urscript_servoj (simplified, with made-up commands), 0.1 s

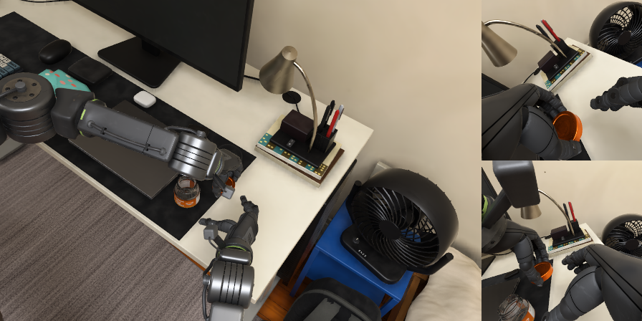R joints 5 43 -5 123 -130 48 -110, 519 -200 119, 31 81 -50, 94 -35 0, 81, tips 13 -10 103, 18 89 104, 3 90 105, -11 90 102, -24 88 86. L joints 89 -10 -94 63 54 -76 79, 577 -160 113, 0 -1 -100, -100 2 0, 42, tips 14 -13 104, 18 -67 105, 3 -68 105, -11 -63 102, -23 -62 92. Torso joints 626. Camera 133 -419 824, 56 30 -77, 57 -81 11
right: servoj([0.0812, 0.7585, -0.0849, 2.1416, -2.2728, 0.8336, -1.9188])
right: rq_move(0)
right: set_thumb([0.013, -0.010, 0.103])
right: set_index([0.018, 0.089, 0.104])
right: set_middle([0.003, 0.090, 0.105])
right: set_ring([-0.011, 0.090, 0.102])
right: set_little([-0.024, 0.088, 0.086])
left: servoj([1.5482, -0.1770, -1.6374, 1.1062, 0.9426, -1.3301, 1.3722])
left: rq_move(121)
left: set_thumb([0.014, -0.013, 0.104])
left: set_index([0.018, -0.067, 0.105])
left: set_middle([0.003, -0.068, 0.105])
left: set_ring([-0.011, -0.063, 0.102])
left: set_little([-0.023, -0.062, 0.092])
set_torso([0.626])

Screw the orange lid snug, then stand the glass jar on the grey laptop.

right: servoj([0.1582, 0.6794, -0.2143, 2.0671, -2.3118, 0.8082, -1.9710])
left: servoj([1.6148, -0.1230, -1.7202, 1.2152, 1.0151, -1.4385, 1.6113])
left: rq_move(167)
left: set_thumb([0.015, -0.046, 0.094])
left: set_index([0.017, -0.047, 0.101])
left: set_middle([0.004, -0.056, 0.102])
left: set_ring([-0.010, -0.058, 0.101])
set_torso([0.628])
